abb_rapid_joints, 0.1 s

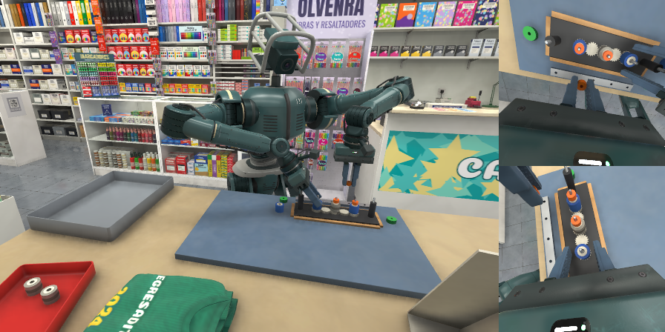R joints 97 42 -111 123 -118 39 37, 429 -28 71, 35 55 -76, 85 -53 1, 42. L joints 111 26 -109 102 -73 78 38, 437 80 118, 0 1 -100, -53 -85 0, 17. Torso joints 365. Base. Camera 1043 -482 454, -88 32 -35, 34 94 1
T_ROB_R: MoveAbsJ [97.4,42.1,-110.6,123.4,-118.1,38.6,36.9], vmax, fine, tool0;
T_ROB_R: g_MoveTo 41.7;
T_ROB_L: MoveAbsJ [111.2,26.3,-109.4,101.5,-72.9,77.6,38.2], vmax, fine, tool0;
T_ROB_L: g_MoveTo 16.8;
Set_torso [364.7];
Set_base [0.0,0.0,0.0];

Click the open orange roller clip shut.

T_ROB_R: MoveAbsJ [100.2,45.6,-110.4,126.6,-116.6,38.3,36.1], vmax, fine, tool0;
T_ROB_L: MoveAbsJ [110.7,23.7,-109.1,100.3,-72.8,77.3,39.5], vmax, fine, tool0;
T_ROB_L: g_MoveTo 0.0;
Set_torso [366.0];
Set_base [0.0,0.1,0.0];
